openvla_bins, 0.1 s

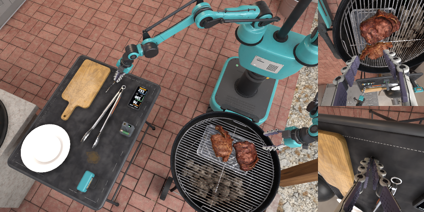R -260 -171 1525, -44 49 75, 78 62 6, 7. L 535 172 1205, -45 25 86, -23 89 -38, 60. Camera 2059, 0 -39 -92

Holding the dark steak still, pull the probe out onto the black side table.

128 128 128 128 128 128 0 128 128 128 128 128 128 132
